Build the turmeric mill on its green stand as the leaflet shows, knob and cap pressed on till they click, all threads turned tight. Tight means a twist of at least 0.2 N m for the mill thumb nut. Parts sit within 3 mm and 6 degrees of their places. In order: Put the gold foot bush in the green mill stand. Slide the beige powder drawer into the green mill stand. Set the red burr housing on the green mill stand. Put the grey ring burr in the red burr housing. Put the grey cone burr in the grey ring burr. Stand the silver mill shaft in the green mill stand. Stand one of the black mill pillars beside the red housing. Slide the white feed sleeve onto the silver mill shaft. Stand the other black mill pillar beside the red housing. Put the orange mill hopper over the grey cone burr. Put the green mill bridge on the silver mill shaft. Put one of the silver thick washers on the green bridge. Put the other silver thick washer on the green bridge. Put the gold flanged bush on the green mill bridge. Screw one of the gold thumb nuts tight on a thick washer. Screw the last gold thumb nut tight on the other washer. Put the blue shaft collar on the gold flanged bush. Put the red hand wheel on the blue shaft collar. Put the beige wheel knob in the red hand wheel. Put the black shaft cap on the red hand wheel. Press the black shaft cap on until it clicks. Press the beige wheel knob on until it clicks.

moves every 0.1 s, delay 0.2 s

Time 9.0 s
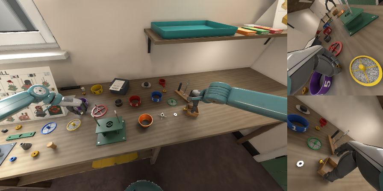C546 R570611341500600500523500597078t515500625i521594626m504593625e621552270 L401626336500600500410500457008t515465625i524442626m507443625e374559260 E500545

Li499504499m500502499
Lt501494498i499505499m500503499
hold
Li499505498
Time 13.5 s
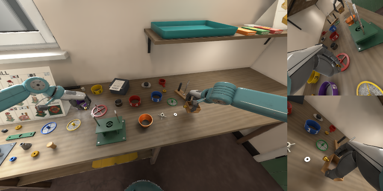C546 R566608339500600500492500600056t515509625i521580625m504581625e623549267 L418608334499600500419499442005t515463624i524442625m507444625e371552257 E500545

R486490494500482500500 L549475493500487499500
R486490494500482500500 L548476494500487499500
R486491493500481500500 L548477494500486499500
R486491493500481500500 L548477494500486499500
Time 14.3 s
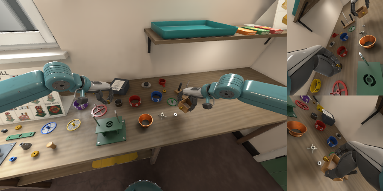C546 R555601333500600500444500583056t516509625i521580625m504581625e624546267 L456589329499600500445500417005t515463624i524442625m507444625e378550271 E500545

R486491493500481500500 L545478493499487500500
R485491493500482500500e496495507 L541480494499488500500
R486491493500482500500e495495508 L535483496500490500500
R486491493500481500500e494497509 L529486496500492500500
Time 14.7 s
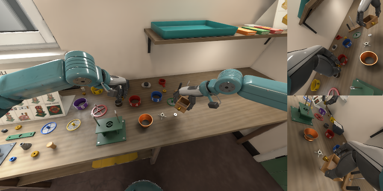C546 R548597330500600501422500562056t516509625i521580625m504581625e622545269 L477578326500600500463500407005t515463624i524442625m507444625e398545290 E500545

R485491493500481500500e493499510 L522489497500494500500
R485491494500481500500e492499511 L516493498500496500500
R487492494500483500500e492500510 L508496499
R489493495500485500500e493499509
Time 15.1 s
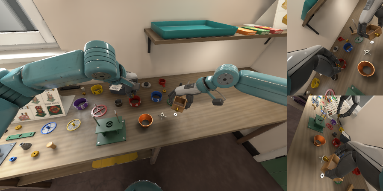C546 R543594328500600500409500542056t516509625i521580625m504581625e620544272 L486574325499600500472500404005t515463624i524442625m507444625e407542295 E500545

R493496497500491500500
hold
L500500500
hold
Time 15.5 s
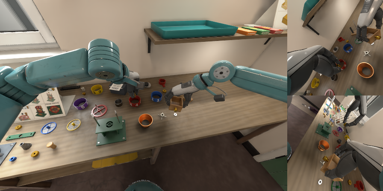C546 R539592326500600500403500526056t516509625i521580625m504581625e618544276 L488573325499600500473500404005t515463624i524442625m507444625e410542296 E500545

hold
B500500504
B499498515
B497496530
B496494545
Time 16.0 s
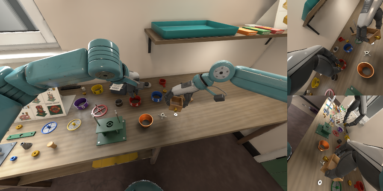C546 R539592326500600500403499526056t516509625i521580625m504581625e618544275 L488573325499600500472500404005t515463624i524442625m507444625e410542297 E500545

B495493557
B494492565
L500500500500499500500 B494491569
B494491570
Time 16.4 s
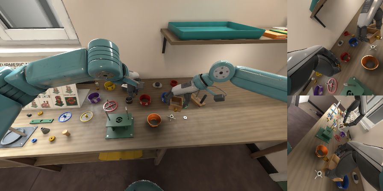C546 R539592326500600500403499526056t516509625i521580625m504581625e619544273 L488573325499600500472500404005t515463624i524442625m507444625e411542299 E500545

L501500500500500500500 B494491566
L500500500 B495492558
B496494546
B497496532
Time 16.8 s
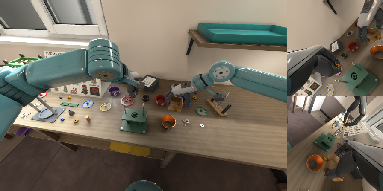C546 R539592326500600500403500526056t516509625i521580625m504581625e619544274 L488573325500600500473500404005t515463624i524442625m507444625e411542299 E500545

R500500500 Lt501492498i498507498 B499498517
hold
hold
hold
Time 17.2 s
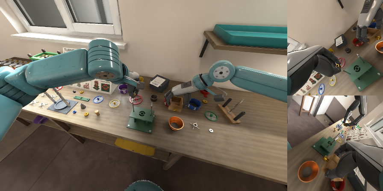C546 R539592326500600500403500526056t516509625i521580625m504581625e618544276 L488573325500600500473500404005t515463624i524442625m506444625e410542296 E500545

hold
hold
L502500500
L509501502
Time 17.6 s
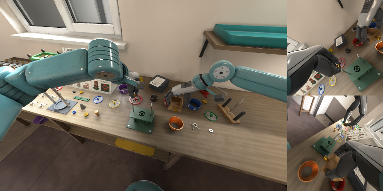C546 R539592326500600500403499526056t516509625i521580625m504581625e618544276 L488573325500600500473500404005t515464624i523442626m506444625e410542296 E500545

L517503504500499500500
L521508504
L518515503
L511525502
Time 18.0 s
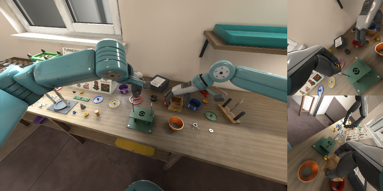C546 R539592326500600500403500526056t516509625i521580625m504581625e617544276 L493575326499600500474500403005t515464624i523442626m506444625e415542298 E500545

L504534501501499499500
L501542500
L500545500e497522496
L500541500
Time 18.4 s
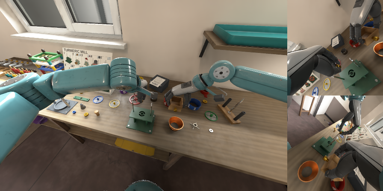C546 R539592326500600500403500526056t516509625i521580625m504581625e617544276 L496588327500600500475501403005t515464624i523442626m506444625e417550298 E500545

L499534500
L499526500
L500519500
L500510500
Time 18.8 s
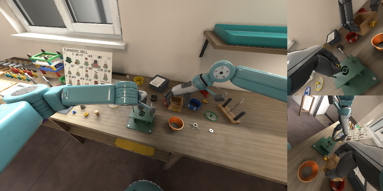C546 R539592326500600500403499526056t516509625i521580625m504581625e617544276 L496602327500600501475501403005t515464624i523442626m506444625e416556297 E500545

hold
hold
L500500500
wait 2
L500501500
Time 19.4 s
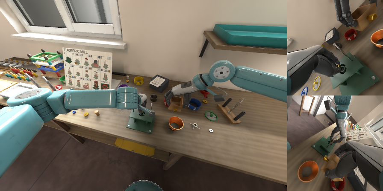C546 R539592326500600500403499526056t516509625i521580625m504581625e617544276 L496605327500600501475501403005t515464624i523442626m506444625e416559296 E500545

L500503500
L500505500499500500500
L500505500
L500505499
L500505499
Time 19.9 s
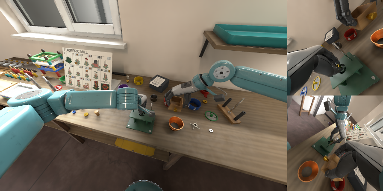C546 R539592326500600500403499526056t516509625i521580625m504581625e618544276 L496606327500600500475500403005t515464624i523442626m506444625e416560296 E500545

L500505500
hold
L500502500
L500501499
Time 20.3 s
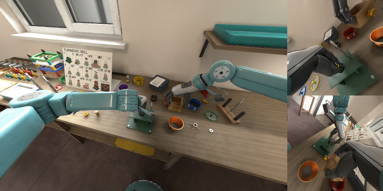C546 R539592326500600500403499526056t516509625i521580625m504581625e618544276 L496609327500600500475500403005t515464624i523442626m506444625e416561296 E500545

L500501499
hold
L499501501
hold
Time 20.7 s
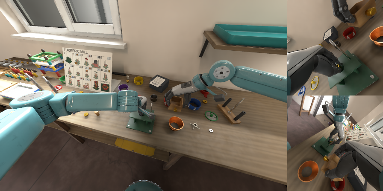C546 R539592326500600500403499526056t516509625i521580625m504581625e618544276 L496609326500600500475500403005t515464624i523442626m506444625e416561296 E500545

L500501501
L502500501
L502500500
L501500499
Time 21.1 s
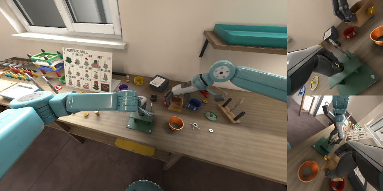C546 R539592326500600500403499526056t516509625i521580625m504581625e618544276 L496610327500600500475500403005t515464624i523442626m506444625e416561296 E500545

hold
L500501499
L499501499
L499502500
Lt500496499i500503499m500501500
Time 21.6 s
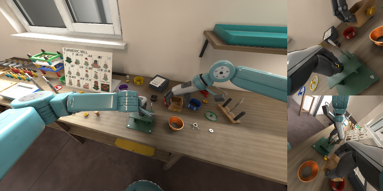C546 R539592326500600500403499526056t516509625i521580625m504581625e618544276 L497610327500600500475500403005t515464624i523442626m506444625e417561296 E500545

L500502500t500501500i500501500m500501500
Li500499500m500499500
Lt500502500i499498500m500498500
Lt500502500i499497500m500497500
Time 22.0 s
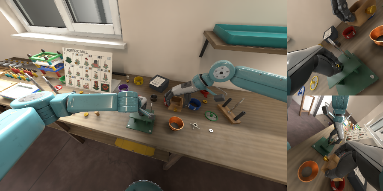C546 R539592326500600500403499526056t516509625i521580625m504581625e617544276 L496610327500600500475500403006t515464624i524442626m507444625e416562295 E500545

Lt500503500i500497500m500497500
Lt500506500i500494500m500493500
hold
Li500497500
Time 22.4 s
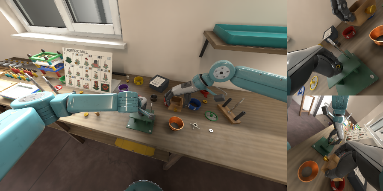C546 R539592326500600500403499526056t516509625i521580625m504581625e618544276 L496610327500600500475500403013t515468625i523439626m507440625e416562295 E500545

Li501499500
hold
hold
hold
hold
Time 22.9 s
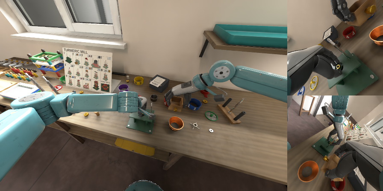C546 R539592326500600500403499526056t516509625i521580625m504581625e618544276 L496610327500600500475500403022t515472625i524435626m507435625e416562295 E500545

R497500491 L500490500
R493500482 L500479500e499485504
R488501472 L500467500
R482503467 L500460501
R474506463 L500454500
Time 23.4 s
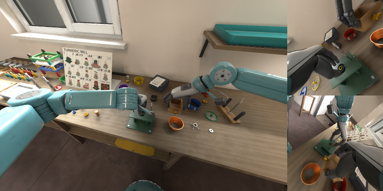C546 R536592319500600501403499526056t516509625i521580625m504581625e619544274 L496603327500600500475500403022t515472625i524435626m507435625e416557297 E500545

R467507462 L500452500t500502500i500498500m500497500
R462509464 L498456500500501501500t500508500i500492500m500492500
R459510468e477505524 L496463501500502501500t500513500i500487500m500487500
R456512472e470507529 L490472502500503502500t501517500i500483500m500483500e492480499
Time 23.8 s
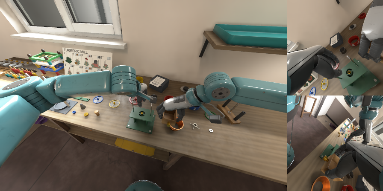C546 R526594306500600501403500526056t516509625i521580625m504581625e618544276 L496586327500600500474500403024t515473624i524434626m507434625e417550298 E500545

R454512476 L481481503501503503500t501518500i500482500m500482500
R454513479 L470490504501504503500t500516500i500485500m500485500
R456514484 L460499506501505504500
R461514492 L453507507501506505500
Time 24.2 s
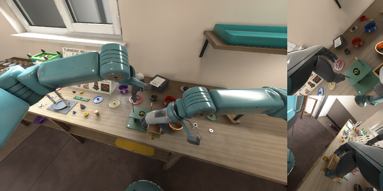C546 R505600294500600501403500526056t516509625i521580625m504581625e601549290 L488575328497600501470500405067t515494625i524412626m507412625e411542297 E500545

R467514498 L449512507502506505500
R476514507 L448516507502506505500
R484513515500500500500 L449518507502506505500e461505469
R492511522 L452518507502506505500e464503468
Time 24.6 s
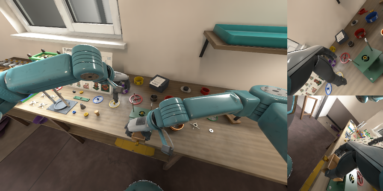C546 R491606292500600500403500526056t516509625i521580625m504581625e587556296 L468579331490599504461500408076t515499625i524408626m507408625e394545287 E500545

R498510524 L456516506502506505500
R502511520 L462514505502505504500
R503512514 L469511505502504503500
R502513507 L476509503501503502500
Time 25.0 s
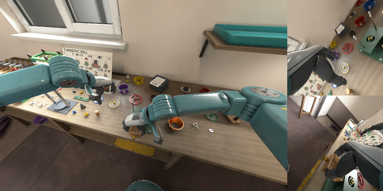C546 R489610300500600500403500526056t516509625i521580625m504581625e585557297 L451585333485598508454500411076t515499625i524408626m507408625e383546277 E500545

R501513503 L483506502501502502500
R500509500 L491503501
L497501501
hold
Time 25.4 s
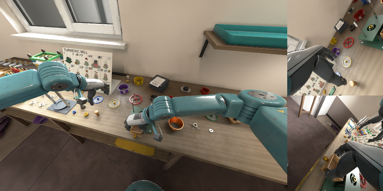C546 R490615303500600500403500526056t516509625i521580625m504581625e585559296 L442589334482598510451500413076t515499625i524408626m507408625e377547269 E500545

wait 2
R500501500
R500503500501500499500
R501505500502500499500
R501505500502500499500e499499501
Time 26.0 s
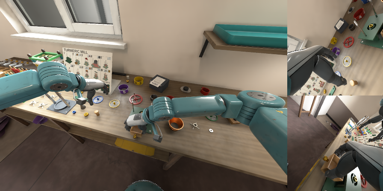C546 R490616303500600501403500526056t516509625i521580625m504581625e585560296 L441589334482598510451500413076t515499625i524408626m507408625e377547269 E500545

R501505501
R501503503501499499500
R501502504502500499500
R501501505502500499500
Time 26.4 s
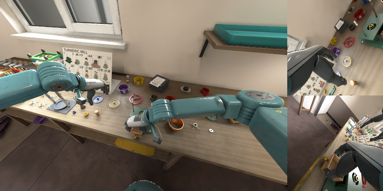C546 R490618303501600503403501526056t516509625i521580625m504581625e585560296 L441589334482598510451500413076t515499625i524408626m507408625e377547269 E500545

R501501504
R502500505
R502500506
R502499506
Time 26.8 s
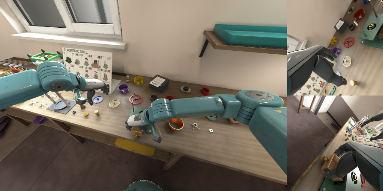C546 R490619305502600505403501525056t516509625i521580625m504581625e585560296 L441589334482598510451500413076t515499625i524408626m507408625e377547269 E500545

R501499506
R501500505
R501500505
R502500505
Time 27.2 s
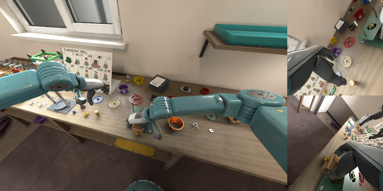C546 R491618308502600505403501526056t516509625i521580625m504581625e585559296 L441589334482598510451500413076t515499625i524408626m507408625e377547269 E500545

R502500506
R502500506
R501500504t500504500i500498500m500498500
Rt501500500i500499500m500499500
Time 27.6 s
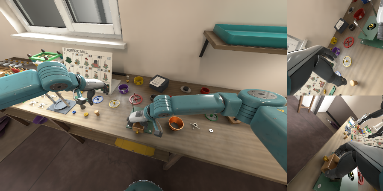C546 R492619310502600505403501526056t516509625i521580625m504581625e586558296 L441589334482598510451500413076t515499625i524408626m507408625e377547269 E500545

Rt500499500i500501500m500501500
Rt500498500i500502500m500502500
Rt500498500i500503500m500503500
Rt500497500i500503500m500503500
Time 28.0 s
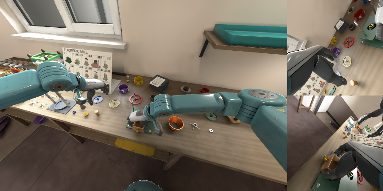C546 R492619311502600505403501526059t516507625i521581625m504582626e586558296 L441589334482598510451500413076t515499625i524408626m507408625e377547269 E500545

Rt500494500i500509500m500509500
Rt499495500
Rt499498500
hold
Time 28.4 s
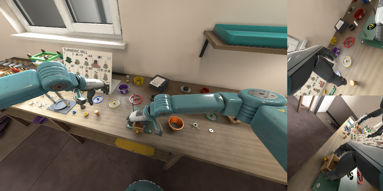C546 R492618311502600505403501526069t516504625i521587626m504588626e586558296 L441589334482598510451500413076t515499625i524408626m507408625e377547269 E500545

hold
hold
R498500491t500498500i500502500m500502500
R495500481
R492500473503500499500i500502500
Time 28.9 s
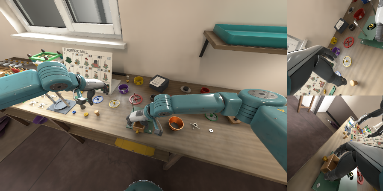C546 R492619309503600505403501526074t515502625i521591625m504592626e585559296 L441589334482598510451500413076t515499625i524408626m507408625e377547269 E500545

R491500472506500498500
R488501476508500498500
R485503484507500498500
R480505494507500498500
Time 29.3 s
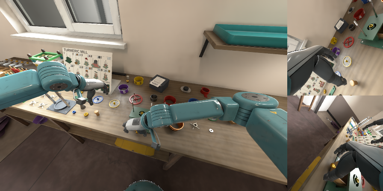C546 R488619299504599512403501526078t515500625i521593625m504593626e582563296 L441589334482598510451500413076t515499625i524408626m507408625e377547269 E500545

R477507504507500498500
R482506513505500499500e479499504
R490504519e490495503
R499502524
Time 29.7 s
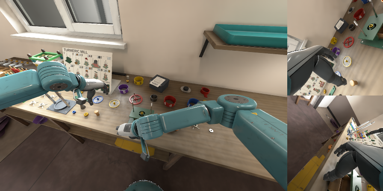C546 R481621299507598520403501526078t515500625i521593625m504593626e574566297 L441589334482598510451500413076t515499625i524408626m507408625e377547269 E500545

R504501526
R506500525
R505500519
R503499511
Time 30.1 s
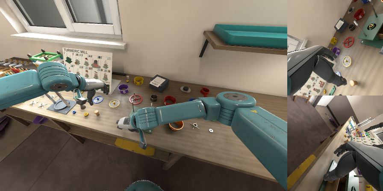C546 R480622309507598521403501526078t515500625i521593625m504593626e572563298 L441589334482598510451500413076t515499625i524408626m507408625e377547269 E500545

hold
hold
hold
R501501500
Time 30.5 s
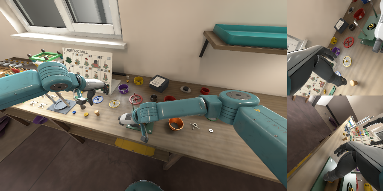C546 R481622313507598521403501526078t515500625i521593625m504593626e573562298 L441589334482598510451500413076t515499625i524408626m507408625e377547269 E500545

R501501502
R501500503
R501500504
R501500504
R501500504
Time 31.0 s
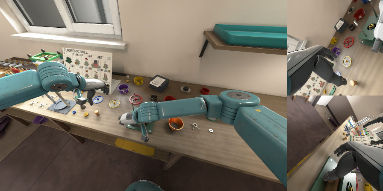C546 R482622314507598521403501526078t515500625i521593625m504593626e574562298 L441589334482598510451500413076t515499625i524408626m507408625e377547269 E500545

R501500504
R501500504
R501500503t499500499
Rt497500499
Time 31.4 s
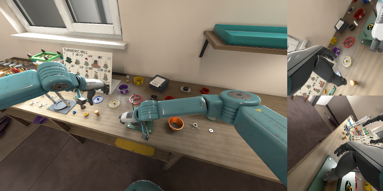C546 R482622315507598521403501526078t517500625i521593625m504593626e574562298 L441589334482598510451500413076t515499625i524408626m507408625e377547269 E500545

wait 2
Rt495500500
R501500500
R499496494t494500500
R497492487
